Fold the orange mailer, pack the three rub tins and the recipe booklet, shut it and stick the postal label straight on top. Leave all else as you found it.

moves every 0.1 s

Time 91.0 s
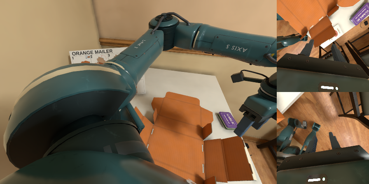C541 R590589214500600500584500446040e597527139 L582581296503600492595500532060e521526346 E563541

B483501581
B483501582
B483501580
B483501579
B484501575
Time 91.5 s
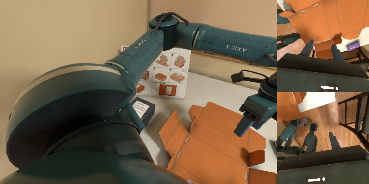C541 R590589214500600500584500446040e597527139 L582581296503600492595500532060e521526346 E563541

B486501570
B487501566
B487501561
B488501556
B490501549
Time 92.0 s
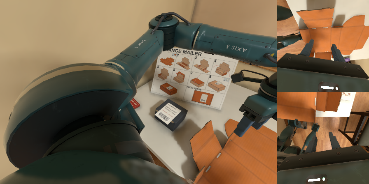C541 R590589214500600500584500446040e597527139 L582581296503600492595500532060e521526346 E563541

B492500541
B493500534
B495501524
B497501516
B498500508
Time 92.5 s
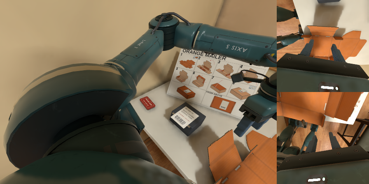C541 R590589214500600500584500446040e597527139 L582581296503600492595500532060e521526346 E563541

hold
hold
hold
hold
hold
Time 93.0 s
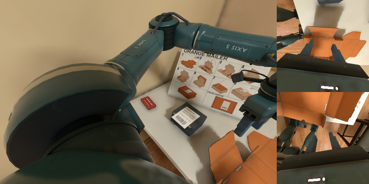C541 R590589214500600500584500446040e597527139 L582581296503600492595500532060e521526346 E563541

hold
E490500
E467502
E434504
E402507
E376509
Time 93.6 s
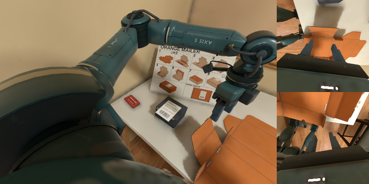C542 R591589234500600500594500466040e615526163 L565580313504600493585500553060e494525348 E550542

E360510
E356510
E363509
E383508
E412506
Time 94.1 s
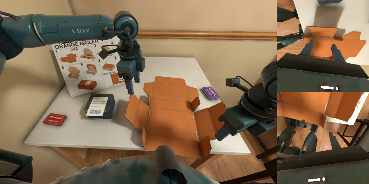C545 R564588294500600500592500538040e629525257 L491579334508600498527500596060e415524312 E508545

E447503
hold
hold
hold
hold
hold
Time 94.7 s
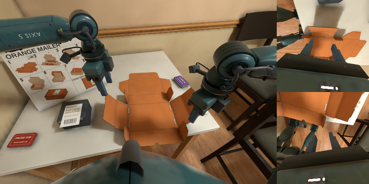C546 R551588304500600500584500554040e622525280 L472579330508600499509500600060e401524295 E497546

hold
R489506497500489500503 L521510510500497496500
R478511495500477500506 L542520520500494492500
R474514495500472500500 L551525524500492491500
R475514495500473500504 L550525523501492491500
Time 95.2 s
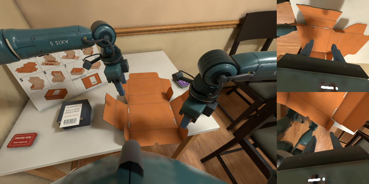C546 R543591302501600500566500575046e616525287 L487586337517599500502500600060e411529301 E497546

R473515493500473501500 L548531518501494491500
R471517495501473501504e472503525 L543538514501495492500
R467523497502473500500e464504529 L536545509500496492500
R463528498503473499505 L529550504500497493500
R460534500504474500500 L518553502501498496500
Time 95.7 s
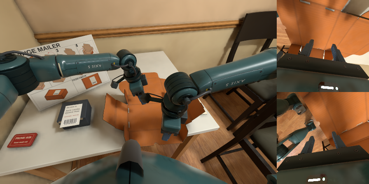C546 R524605300501600503516497599059e599528303 L509610343531595502493501600060e426544307 E497546

R461539501504476500500 L508552501501499498500
R472546501503482500500 L502544501
R484550501502490500500 L500533500
R494547501501496501500e486526504 L500524500
R499537502 L500518500
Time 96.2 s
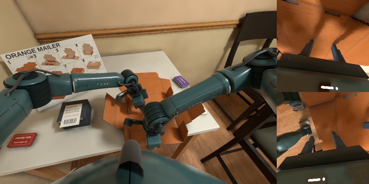C546 R513629300499600507492493599059e581542311 L510629343532595502492500600060e430555306 E497546

R500522506 L500514500
R500508511 L500511500
R499506516
R499505520 L500512500
R500500515
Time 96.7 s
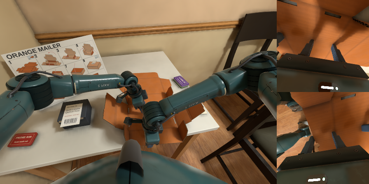C546 R513631305499600507492493599061e581545312 L510630345533594503492500600059e430557307 E497546

R501494512
R501488511
R500483512
R500481514
R499481517
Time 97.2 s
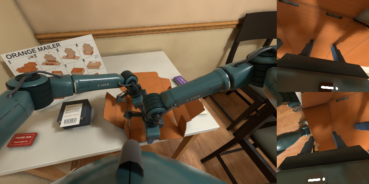C546 R513626307499600505492495599062e582541311 L510630345533594503492500600059e430557306 E497546

R499483520501501506500
R499487523501501512484
R500491522502501515500
R500496519501501516467
R501502513497500516500
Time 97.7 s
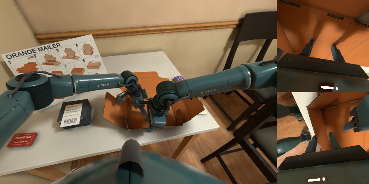C546 R512619314476597502493496600035e594540306 L510630345533594503492500600059e430557306 E497546

R501506507495500515469
R501505504496500509500e512506492
R502504502498500503479
R501503502
R501503499
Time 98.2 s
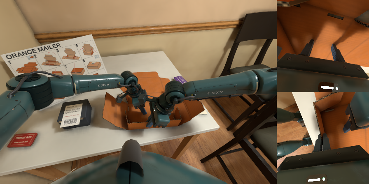C546 R512621315466594499492499600004e601544302 L510630345533594503492500600059e431557306 E497546

hold
R502504495
R502506496
R502509496
hold
hold
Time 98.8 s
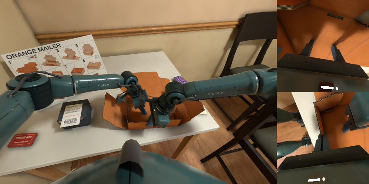C546 R512621316465594500492497600003e601544303 L510630345533594503492500600059e431557306 E497546

L500488497
L499466498500500502508e494477504
L492452508499500504500e496468505
L482457515495501509513
L474470522493501512500
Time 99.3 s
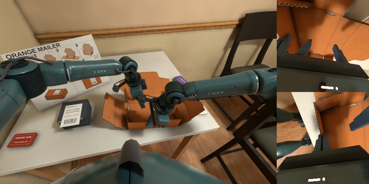C546 R512621315465594500492497600003e601543302 L506614347526597499493503600075e430546308 E497546

L470481525492502514509
L467486527492502515500
L467490527491501514505
L470503523491501509500
L474518518493501504500
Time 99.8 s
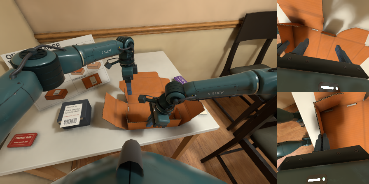C546 R512621315465594500492497600003e601543302 L489608360503599483493517598089e444543309 E497546

L482527512495500502500
L492531505498500501500
L500523496
L502511488501500500497
L502497483502500500500
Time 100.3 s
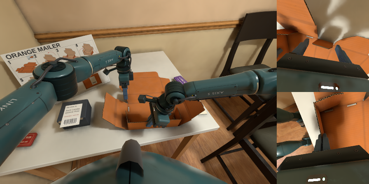C546 R512621315465594500492497600003e601543302 L485619361502598479493521598087e448549309 E497546

L502486482504500500495
L503483478506500501500
L503486473508500501495
L503492471510500501500
L503497470511500500497
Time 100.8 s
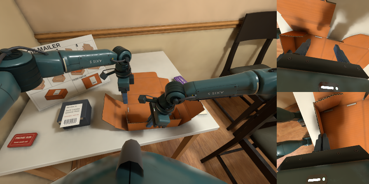C546 R512621315465594499491498600003e601544302 L486612350500600491493509599078e428541308 E497546

L504503471507500500500
L504506474
L503507479500500500500
L501507483
L501507487
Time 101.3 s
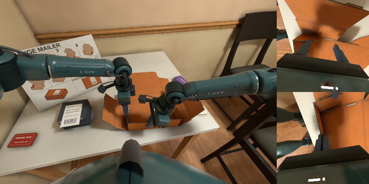C546 R512621315465594499491498600003e601544302 L487614335500600501493499600075e421539306 E497546

L501508492
L502510492
hold
hold
hold
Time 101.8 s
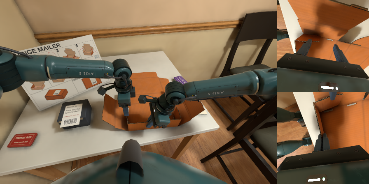C546 R512621315465594499491498600003e601544302 L488614334500600501493499600073e420539306 E497546

L501488494
L501467495499502500500e498479499
L499456505501507500500
L497463510501514499494
L496477514501520499500
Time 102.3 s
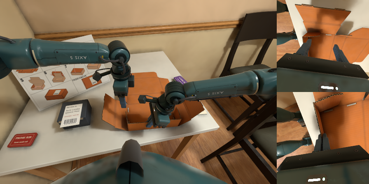C546 R512621315465594499491498600003e601544302 L487598335501600501508499600070e418531305 E497546

L496492516502524499492
L496499517502526498500
L495502518502527498497
L495503518502527499500
L495504517502527499497
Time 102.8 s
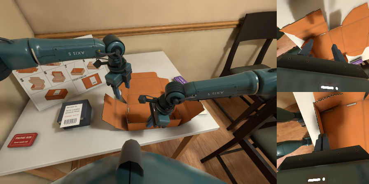C546 R512621315465594499491498600003e601544302 L485598344505600503554495584060e417533305 E497546

L495504517502527498500
L495504517503527498496
L495504517503527498500
L496503517502527499497
L496504516502527499500
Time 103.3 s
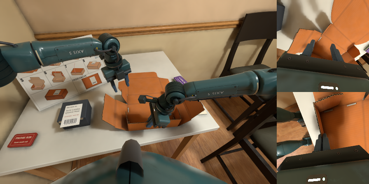C546 R512621315465594499491498600003e601544302 L482599353510599503588489546053e417536305 E497546

L496508516502526499497
L495516516502526499500
L496525515502524498500
L498537510501515499500
L503543505501506500500
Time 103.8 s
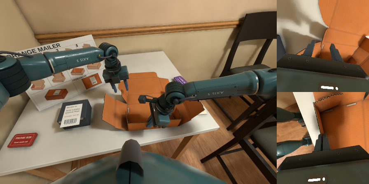C546 R512621315465594499491498600003e601544302 L480613359514599501599486509050e421544306 E497546

L515525502501501499500
L526503502501500497500
L530494504501500493500
L528497504501500489500
L525502503501499487500
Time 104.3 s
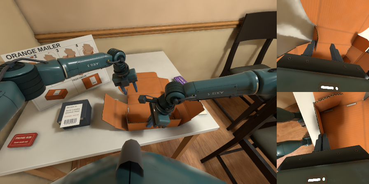C546 R512621315465594499491498600003e601544302 L494615360526597502596474509050e427549307 E497546

L522507503501499486490
L517513502501500487500
L512517502502500488484
L509520502501500493500
L506520502
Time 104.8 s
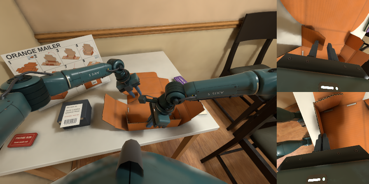C546 R512621315465594499491498600003e601544302 L502623361544590504589456508030e427558305 E497546

L504514501
L501505500500500500506
L497491500
L493478500500500501517
L487468499500500504500
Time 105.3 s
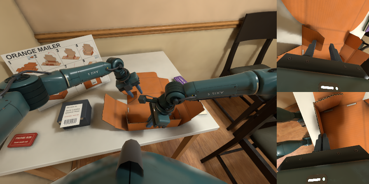C546 R512621315465594499491498600003e601544302 L500618361542590504590457508048e426557305 E497546

L484464499499500507515e489471503
L484466499498500511500
L487471499498500512500
L493484500499500508500
L498496501
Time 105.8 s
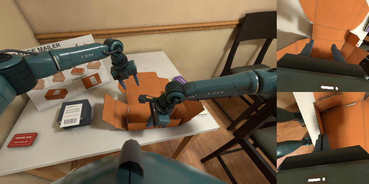C546 R512621315465594499491498600003e601544302 L494604360528596503596472509060e424544307 E497546

hold
hold
hold
hold
L500501501
L500501502
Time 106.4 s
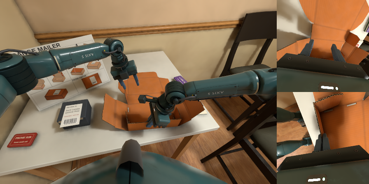C546 R512621315465594499491498600003e601544302 L494604360527596503596472509060e425543307 E497546

hold
hold
hold
L500491500499495501503
L500482500497490502504
L499486501496487503500
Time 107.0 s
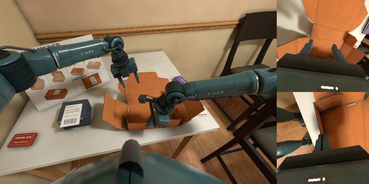C546 R512621315465594499491498600003e601544302 L494600360526597503595474517064e425541307 E497546

L499496501496484503500
L499501500496483503500
L499502500496483503504
L499502500496483503500
L499503500496483503500
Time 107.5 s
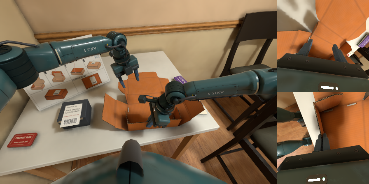C546 R512621315465594499491498600003e601544302 L493599360519598503586482547068e428539308 E497546

L499503500496483503500
L499504500496483503504
L499504500496484503500
L499504500496484503500
L499503500496483503500
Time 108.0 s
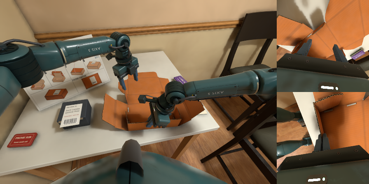C546 R512621315465594499491498600003e601544302 L492601360513599501568491573072e431538308 E497546

L499504500496483503505
L499504500496483503500
L499504500496483503500
L499504500496484503500
L498505500495484503504
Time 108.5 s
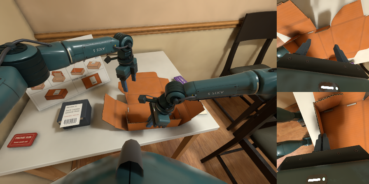C546 R512621315465594499491498600003e601544302 L492603360507600497541500591077e435538309 E497546

L498505500495483504500
L499504500496483504500
L498504500496484503500
L497505501495484503505
L496505501495483503500
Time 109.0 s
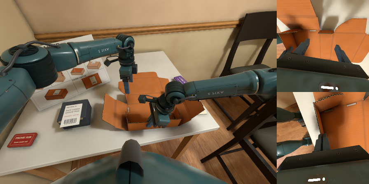C546 R512621315465594499491498600003e601544302 L490605359503599489510510599086e440540309 E497546

L495506502495484503500
L489515507494488502500
L484524510493493501500
L488530507495497500500
L496531501498499500503
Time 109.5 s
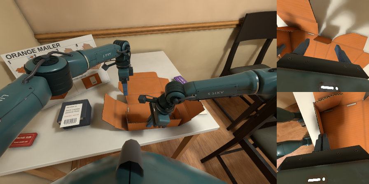C546 R512621315465594499491498600003e601544302 L485614362502598479490521597086e448547309 E497546

L501521494
L502506487501500501500
L502492483503500501500
L502484481504500500493
L503484478507500500500e466479499
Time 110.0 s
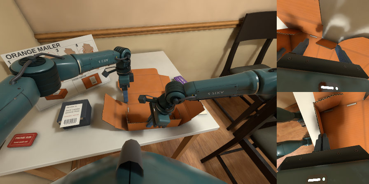C546 R512621315465594499491498600003e601544302 L486616355502599483490517598089e437545309 E497546

L504487472509500501489
L505494468510500501500
L505501467508500501496
L505508468504501501500
L504511472
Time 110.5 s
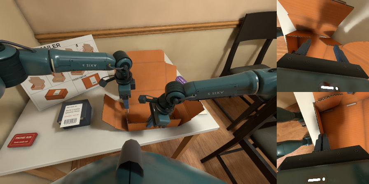C546 R512621315465594498490498600003e601544302 L488611341500600503490497599076e423536307 E497546

L503513476
L502514481
L501514487
R501510499498502499500 L500514493
L500512498
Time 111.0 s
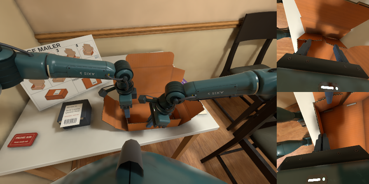C546 R512621315465594499490498600003e601544303 L489614332500600502490498599074e421537307 E497546

hold
hold
R502506501498501499510
R502503502498499499517
R502501503
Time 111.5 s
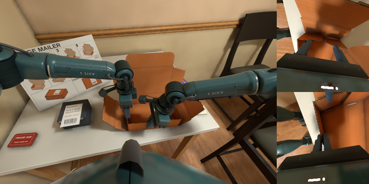C546 R512621315466594497489499599012e601544302 L489614332500600501490499600074e422537306 E497546

R502492502499500499516 L499511500
R513475503500500495500
R526460505502497491508 L499511500499500500495
R533460508505490489500 L500511500
R536469511508483489507e513473488 L501511501499500500491
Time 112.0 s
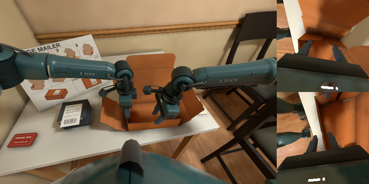C546 R522607317476597499482497598036e605535299 L489615331500600501490499600069e422537306 E497546

R537478513510478490500 L502510501
R535484513510477491506 L502509502
R534486513510476491500 L502509502
R533486514510477491506
R533486514510477491500
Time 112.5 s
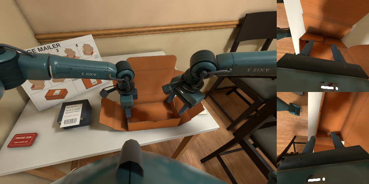C546 R539598323490599510445486582054e614527290 L490615331500600500490500600061e422538306 E497546

R533487515510477491505
R535489516509476491500
R537492518507475492500
R540496521505475493500e516501476
R543499523504475493505
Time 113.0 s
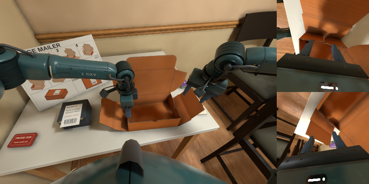C546 R560592333497597524411486543061e624527278 L490615331500600501490499600061e422538307 E497546

R543502524503474493500
R543504524503474493500
R544507524503474492500
R540514523504476493500
R525532516505484495500
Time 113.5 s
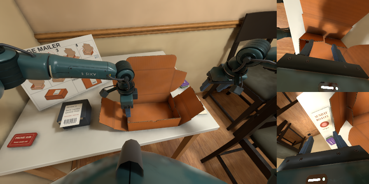C546 R582594344497596529400497501066e629531269 L490615331500600501490499600061e422538306 E497546

R507545507507493498503
R484528501510498500500e500505501
R465503497512499501500
R451487495514500501500
R444485494513500501500
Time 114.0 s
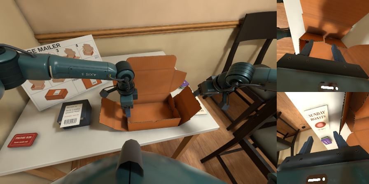C546 R573604346495588547401500490068e629534270 L490615331500600501490499600061e422538307 E497546

R443491494508500501500
R447501495e476496538
R453514496
R461521497
R474526498
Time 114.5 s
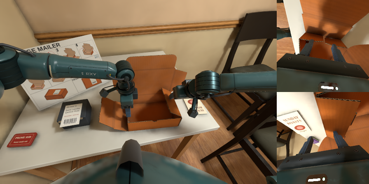C546 R547605343495585553400500490068e617534289 L490615331500600500490499600061e422538306 E497546

R485527498
R493527499
R498526500499499500488
R501524501
R502522501500500500474
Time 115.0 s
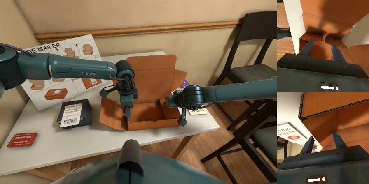C546 R543619342494585553401499489058e612541293 L490615331500600500490500600062e422538307 E497546

R503519501
R504515501500500499476
R506510501
R507506501499500500477
R509504502
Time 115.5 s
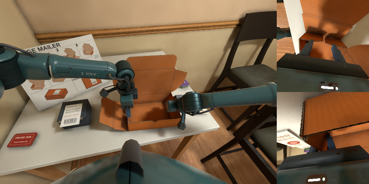C546 R544625342493585553401499489021e612545293 L490615331500600500491500600062e423538307 E497546

R509503502
R506506501
R505509501
R504513501
R504516501
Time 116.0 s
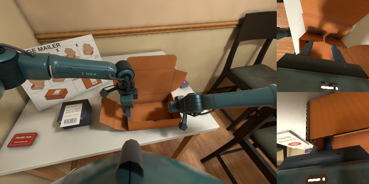C546 R546626343493584553401499489011e613546292 L490615331500600500490500600062e423538307 E497546

R504517501499501498497
R504519501e495505504
R503518501
hold
R503516502501500500500
